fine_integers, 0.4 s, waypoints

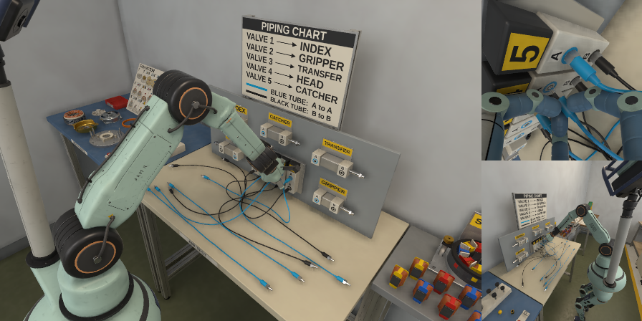R 646 -15 115, 65 21 -73, -75 3 -66, 8, tips 0 -10 129, 13 7 132, -11 4 133. Base. Camera -125 -561 799, 61 58 -55, 69 -72 0
64620,-1491,11491,-17721,16802,-4610,779,0,-967,12888,1274,727,13242,-1074,364,13274,0,0,0

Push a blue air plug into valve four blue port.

65606,-1654,11691,-16210,15885,-6558,0,0,-858,12914,476,274,12755,-225,146,12754,42,-5,1
